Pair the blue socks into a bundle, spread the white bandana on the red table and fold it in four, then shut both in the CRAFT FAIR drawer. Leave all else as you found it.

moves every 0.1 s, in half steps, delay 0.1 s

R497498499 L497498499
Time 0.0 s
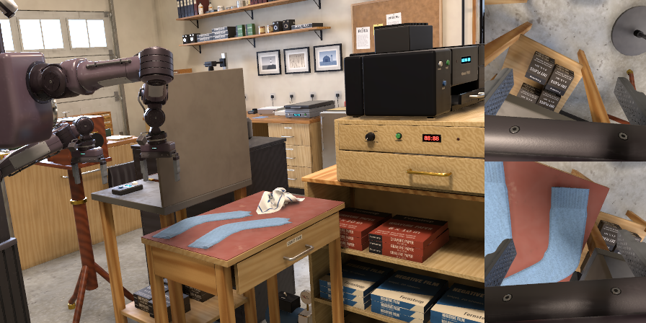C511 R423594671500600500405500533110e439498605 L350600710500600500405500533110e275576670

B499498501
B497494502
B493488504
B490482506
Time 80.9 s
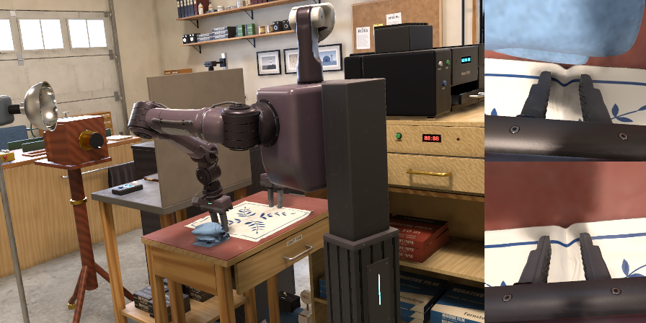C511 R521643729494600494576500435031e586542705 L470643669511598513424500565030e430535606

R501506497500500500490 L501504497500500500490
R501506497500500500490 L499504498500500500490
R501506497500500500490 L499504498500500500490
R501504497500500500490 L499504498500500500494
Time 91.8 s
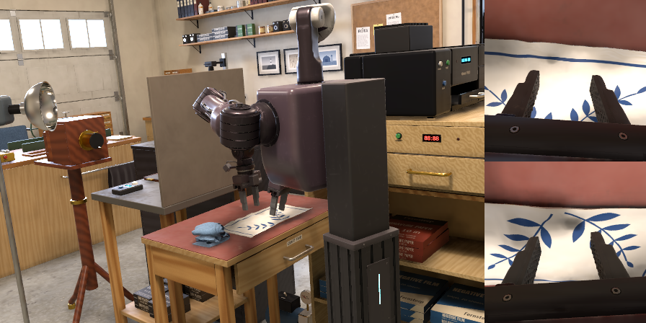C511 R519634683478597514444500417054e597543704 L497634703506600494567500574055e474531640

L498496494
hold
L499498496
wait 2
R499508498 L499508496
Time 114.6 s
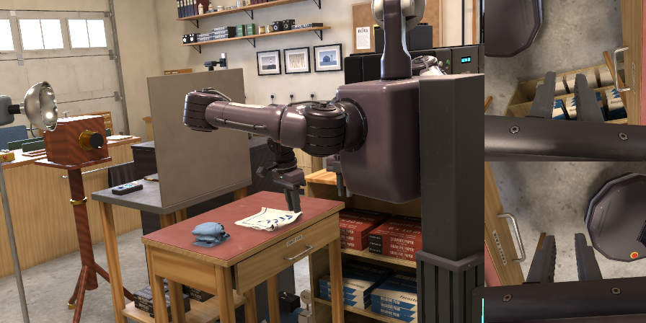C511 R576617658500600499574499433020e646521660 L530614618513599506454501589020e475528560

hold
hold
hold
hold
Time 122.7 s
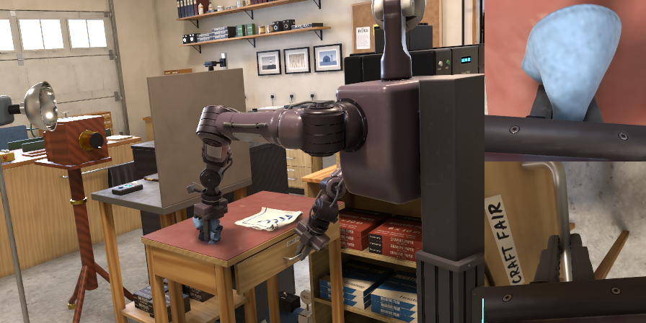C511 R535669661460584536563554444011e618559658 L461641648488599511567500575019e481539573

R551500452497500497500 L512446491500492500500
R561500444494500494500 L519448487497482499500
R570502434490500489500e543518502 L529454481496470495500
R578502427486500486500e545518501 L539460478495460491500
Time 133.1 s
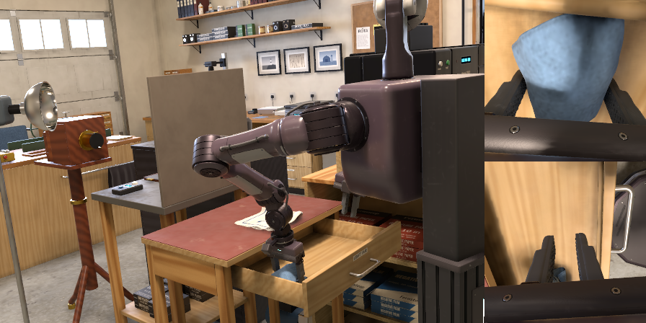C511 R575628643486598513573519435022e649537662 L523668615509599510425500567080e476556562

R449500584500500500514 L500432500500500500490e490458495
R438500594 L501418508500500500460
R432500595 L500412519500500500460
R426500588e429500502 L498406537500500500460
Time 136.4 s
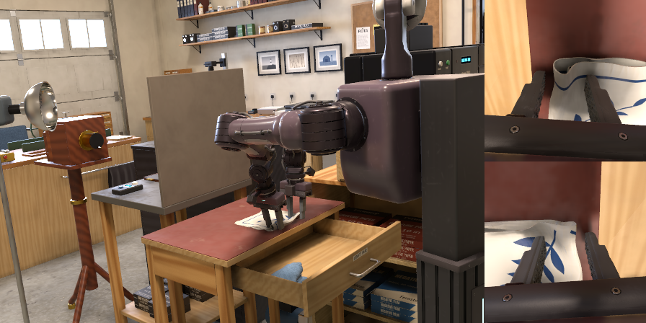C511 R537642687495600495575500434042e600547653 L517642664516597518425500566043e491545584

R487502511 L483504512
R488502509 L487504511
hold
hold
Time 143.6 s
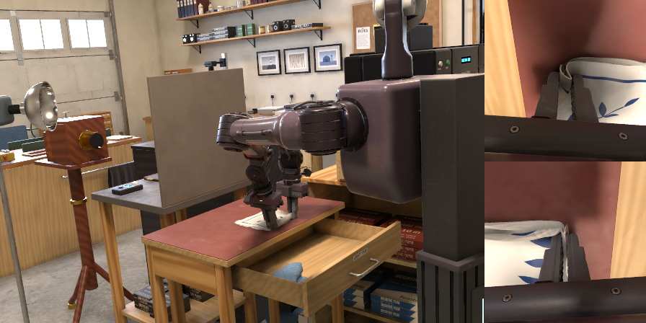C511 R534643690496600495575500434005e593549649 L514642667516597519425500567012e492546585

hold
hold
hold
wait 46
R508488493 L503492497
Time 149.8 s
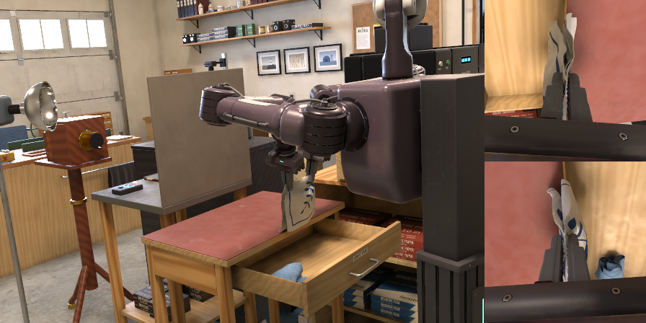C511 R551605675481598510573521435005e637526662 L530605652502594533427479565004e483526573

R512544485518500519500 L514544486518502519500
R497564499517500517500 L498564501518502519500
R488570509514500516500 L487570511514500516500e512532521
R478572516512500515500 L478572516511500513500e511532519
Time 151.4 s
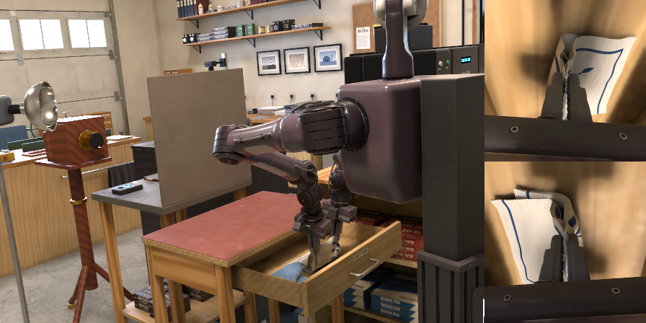C511 R567658660487599504574513434005e641552662 L547658638507596528426487566004e489554580

R527548473490500489500 L526550472491500488500e511528502
R519532482 L519532481496502495500e513518506
R511518490499500498516 L509518490499500498516
R504508494 L504508494500500500500
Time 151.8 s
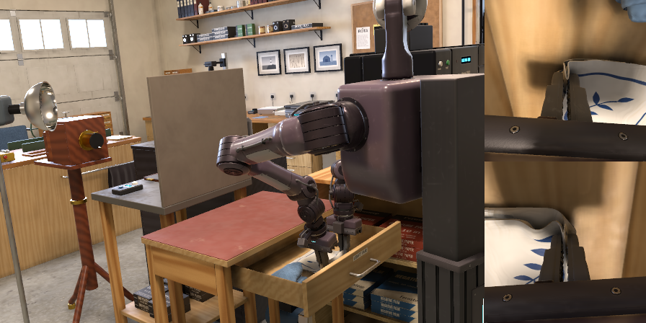C511 R573669655496600496575500433005e637557661 L553669633517597519425500567004e491561580

hold
hold
hold
hold
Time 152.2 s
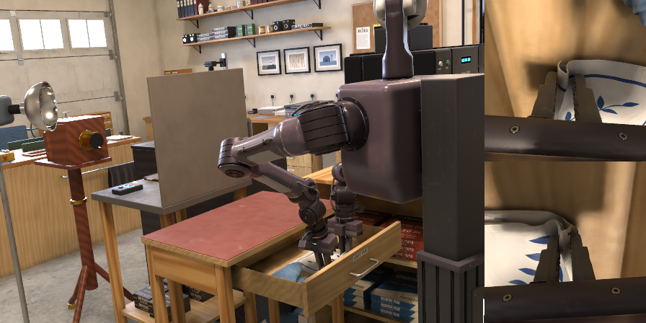C511 R574670655497600496575500433018e637558661 L553670632517597519425500567021e491562580

hold
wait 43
R501498497 L501498497
R505498492 L506498494
R512496487 L512496487
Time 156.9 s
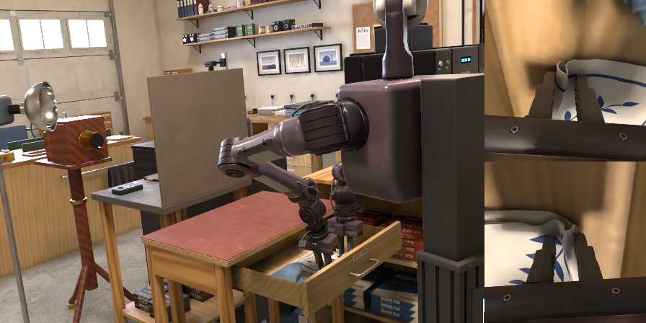C511 R574670655497600496575500433021e637557661 L553670632517597519425500567020e491562580

R520484480 L520486480
R524470479 L522470477
R518444485 L514444480
R513422495e527458505 L503422484e482458496
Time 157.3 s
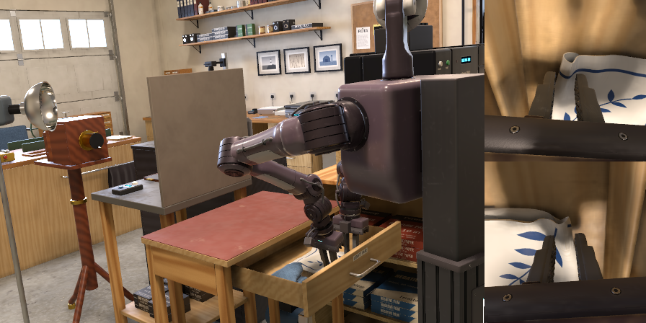C511 R578665651497600496575500433021e641556661 L558665628517597519426500567020e491561580

R507406508e525448504 L490408489e476446492
R505404513 L484404491e474444486
R503422514 L485424493e478454487
R501450508 L490450495
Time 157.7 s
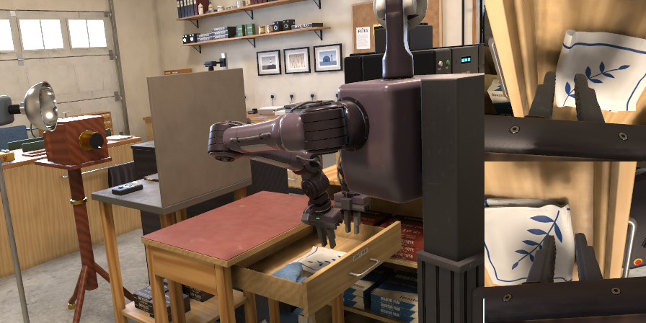C511 R580645653496600496575500434021e648545662 L555645626517596520425500567020e486551577

R501476504 L495476498
hold
L499500498
hold
hold
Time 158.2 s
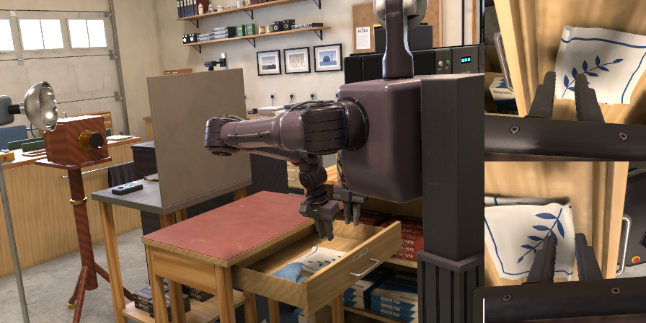C511 R580641654497600496575500433021e650542662 L554641626517597519425500567020e484547576

hold
R497500499
hold
R497498497
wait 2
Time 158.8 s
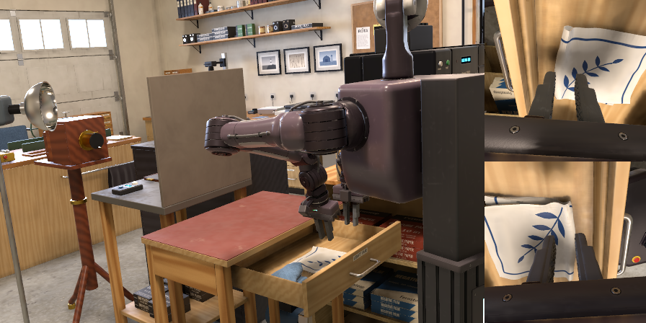C511 R579641654497600496575500433021e649542662 L554641626517597519425500567020e484547576

hold
R499486509 L505494490503500503480
R498470524 L512490481506500506500
R495448544 L523482468510500511500
R493434558e498458501 L531480457514500514500
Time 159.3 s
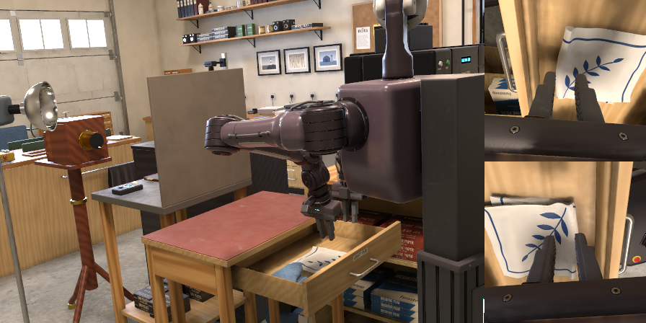C511 R579638657497600496575500434021e650541662 L556640624515597521425497567020e484546577

R492430560e491446499 L541484447514500516500
R494436553e489450498 L545496443514500514500
R496456536e489464498 L549522446508500510500
R495476517e491476499 L548546451504500505500
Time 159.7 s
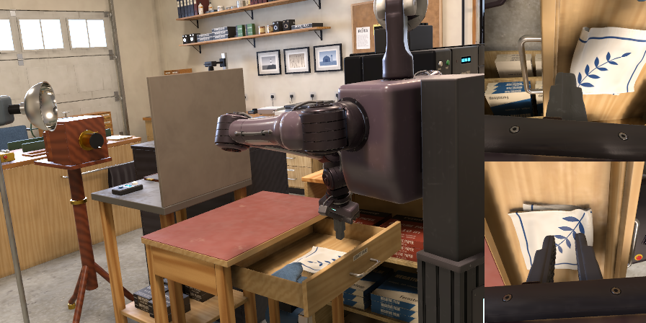C511 R577624670496600496575500433021e649531661 L564637614504595531427482566000e492546585

R498492505e494490500 L534566464
Re494496500 L515574482
L492564503
L476544517e482508485
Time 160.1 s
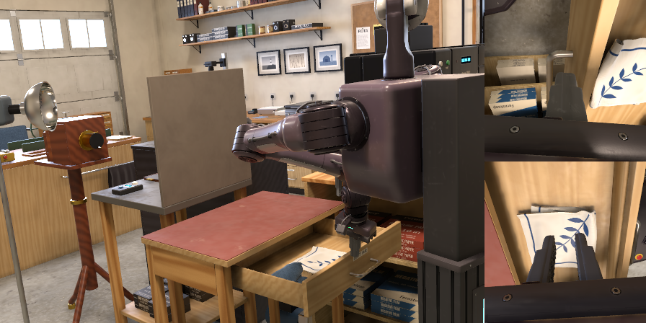C511 R577621673497600496575500433021e648528661 L572651607502594533427479565000e501556590

L459522534503500501500e473486484
L449506546503500503500e469476484
L427502564507498508500e468472482
L416502575510498511500e473470484
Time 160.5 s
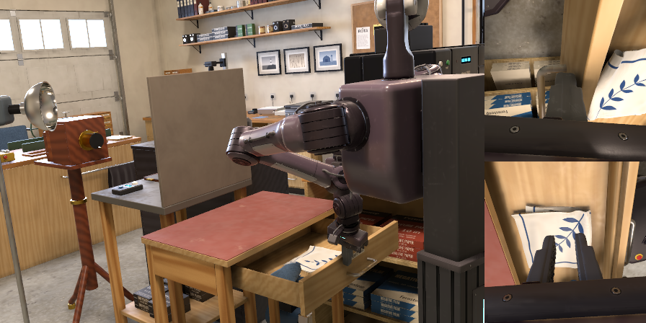C511 R577621672497600496575500434021e648528661 L565657613502594533427478565000e497555587

L410502581514498514500e479472488
L410502581514500514500e481474490
L409500579514500514500e483478489
L411498579514498514500e486484490
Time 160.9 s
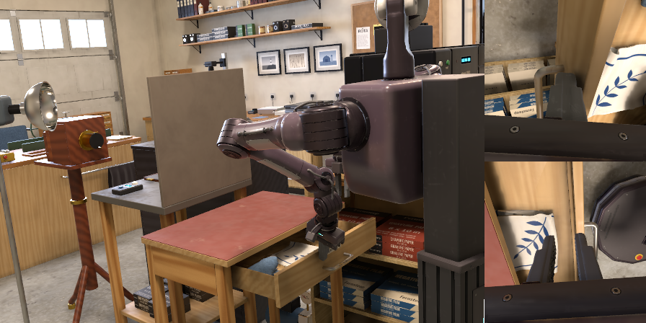C511 R577621672497600496575500434021e647528661 L548657628494591540430468563000e492549584

L414498575514498514500e481504481
L421498569511498513500e483510483
L435496555508498510500e494500494
L450496544506500506500
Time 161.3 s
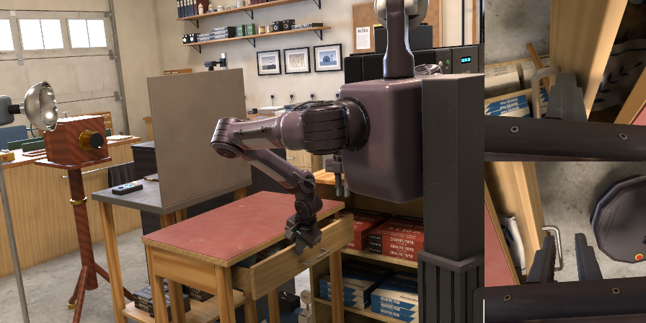C511 R577621672497600496575500433021e648527661 L531657643486587547433457560000e488549581

L461496533
L467496527e493506492
L471496525e495514491
L472496523e495514491
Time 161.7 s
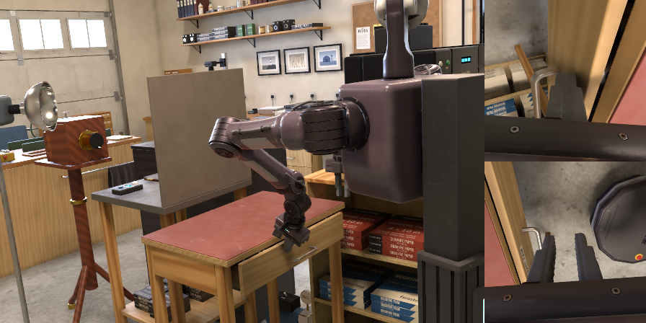C511 R577621672497600496575500433021e648527661 L524658650485586549434454560000e487549579

L477496519
L483496512
L485496512
hold
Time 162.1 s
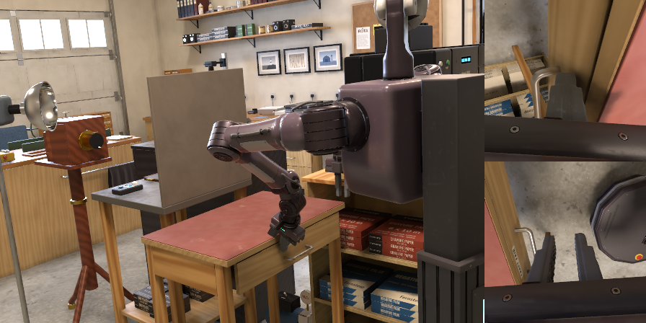C511 R577621672497600496575500433021e648528661 L521658652485586549434455560000e486550578

hold
hold
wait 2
R498500501
hold
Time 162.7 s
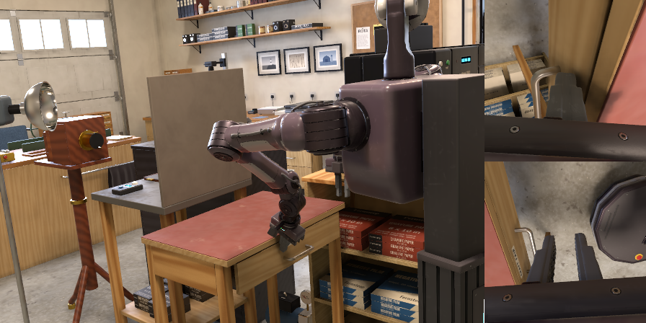C511 R577621672497600496575500434021e647528661 L521658652485586548434455560000e486550578

hold
R497498499
hold
L491492505
L502488495
L522470477503498503540
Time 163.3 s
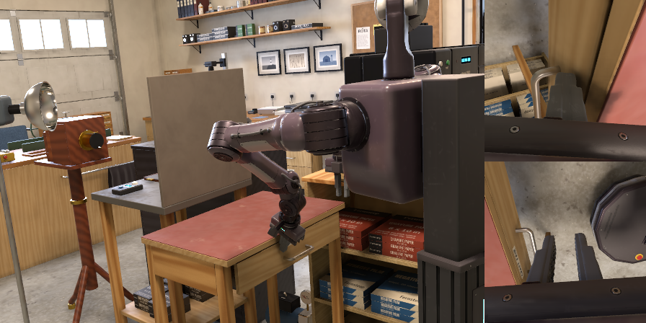C511 R577621673497600496575500433021e647528661 L521657652485586549434455560000e486550578

L544448457503500501540
L553428451503500501540e496472499
L550410455501500502540e499462504
L543404461500500500540e499458504
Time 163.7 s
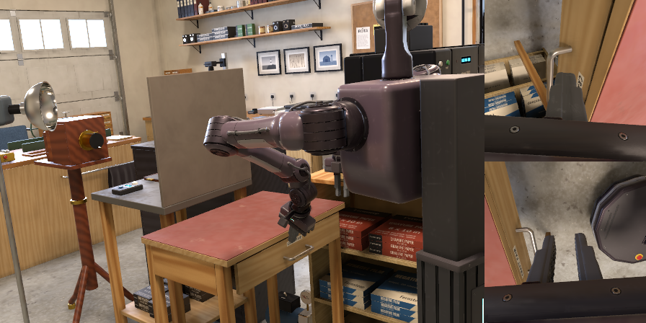C511 R577621673497600496575500434021e647527661 L530645644484585550434453559005e484547577

L537404466500500500538e504456505
L528418471
L520442478
L512468487498498501500
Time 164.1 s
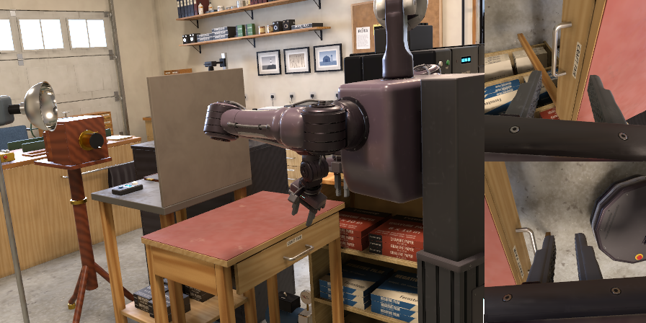C511 R577621673497600496575500434021e647527661 L537626638484585550434453559050e485537577

hold
L501496497
hold
hold
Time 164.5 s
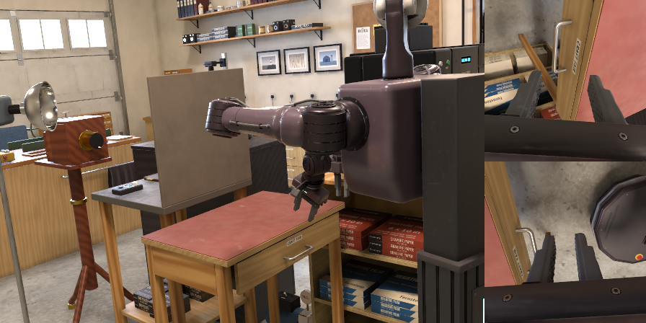C511 R577621673497600496575500434021e647527661 L538623637483585549434453559050e486535579

hold
hold
hold
hold
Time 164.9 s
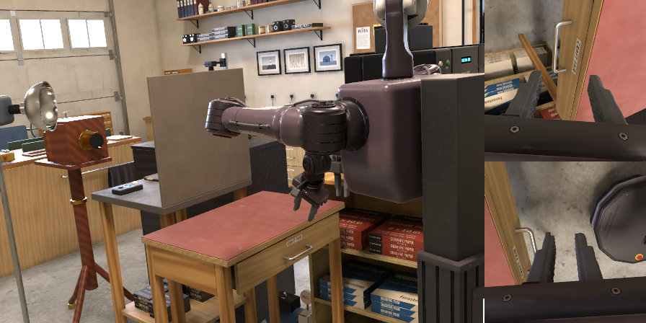C511 R577621673497600496575500434021e647527661 L538623637483585549434453559050e486535579

hold
hold
hold
hold
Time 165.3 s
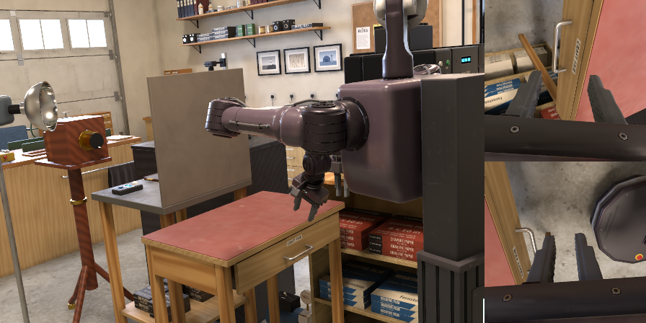C511 R577621673497600496575500434021e647527661 L538623637483585549434453559050e486535579

done
